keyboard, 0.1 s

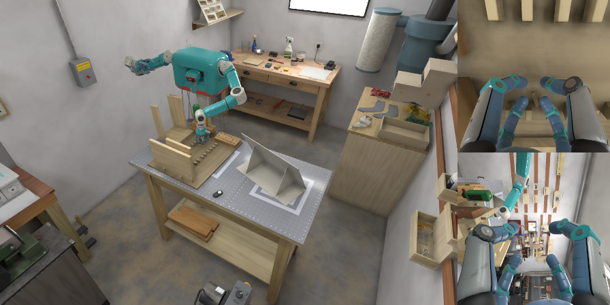R -568 714 1844, 86 0 -51, -36 -71 -61, 56, tips 0 -34 123, 35 0 123, 0 35 123, -35 0 123. L -190 1124 1494, -1 100 0, 24 0 -97, 28, tips 0 21 123, 20 0 123, 0 -20 123, -21 0 123. Base. Camera 2123, 0 63 77, 100 0 0

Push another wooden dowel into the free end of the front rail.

R> x1 L> r1 z8 index 2 0 0 middle 0 -2 0
